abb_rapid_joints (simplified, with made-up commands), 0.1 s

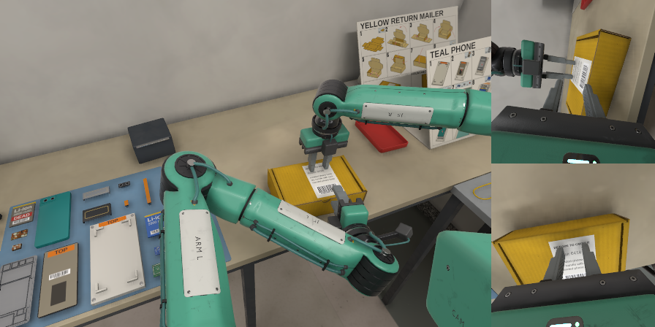R joints 108 19 -104 84 -73 84 -124, 634 -45 83, 0 0 -100, 10 -100 0, 30. L joints 96 7 -106 129 16 -112 24, 502 -47 104, 97 -7 -22, -22 -1 -98, 35. Torso joints 454. Base. Camera 63 209 687, 71 -7 -70, -13 -99 -3
T_ROB_R: MoveAbsJ [107.9,18.8,-104.2,83.8,-72.6,83.7,-123.7], v10, fine, tool0;
T_ROB_R: g_MoveTo 29.9;
T_ROB_L: MoveAbsJ [95.8,7.3,-105.5,129.4,15.7,-112.5,23.9], v10, fine, tool0;
T_ROB_L: g_MoveTo 35.4;
Set_torso [453.9];
Set_base [0.0,0.0,0.0];

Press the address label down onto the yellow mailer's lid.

T_ROB_R: MoveAbsJ [109.9,20.2,-104.6,87.7,-71.2,83.4,-121.6], v200, fine, tool0;
T_ROB_L: MoveAbsJ [100.9,4.3,-106.2,132.6,22.0,-115.8,29.5], v300, fine, tool0;
T_ROB_L: g_MoveTo 50.1;
Set_base [0.1,0.0,0.0];
